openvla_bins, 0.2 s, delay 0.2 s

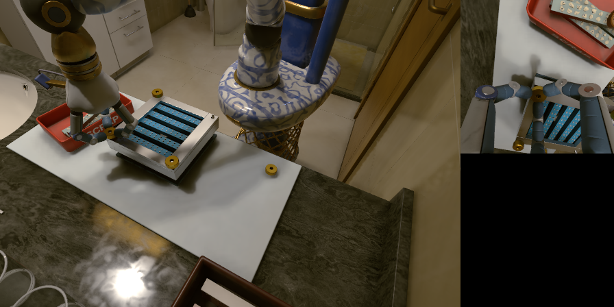R -248 -39 539, -5 64 76, 65 -56 51, 20, tips 0 -18 132, 19 7 132, -14 9 132. Camera 481, 4 -64 -77

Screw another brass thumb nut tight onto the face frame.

128 128 128 128 128 128 46 128 126 128 129 129 128 126 129 128
